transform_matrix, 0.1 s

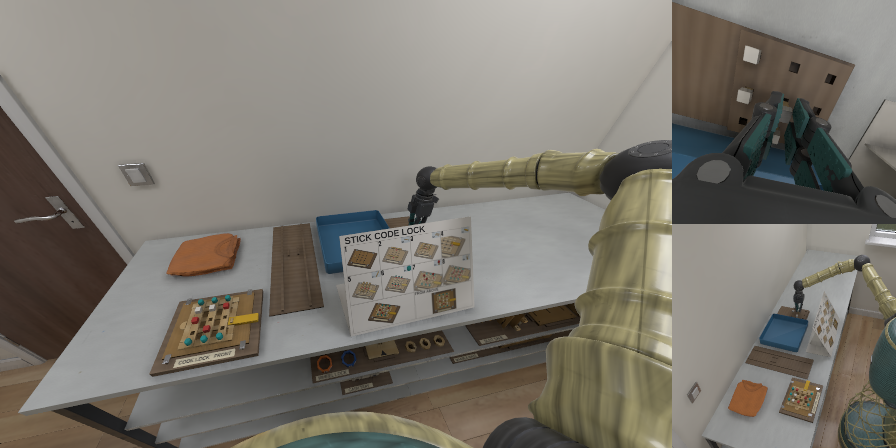R 770 -549 918, 1 0 -100, -100 8 -1, 14. Base. Camera 135 -25 1501, 77 -21 -60, -27 -96 0
matrix: -0.081 -0.997 0.006 0.770 -0.997 0.081 0.000 -0.549 0.000 -0.006 -1.000 0.918; gripper: 0.014
base: 0.000 0.000 0.000

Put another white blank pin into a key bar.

matrix: -0.081 -0.997 0.005 0.765 -0.997 0.081 -0.001 -0.529 0.001 -0.005 -1.000 0.957; gripper: 0.000
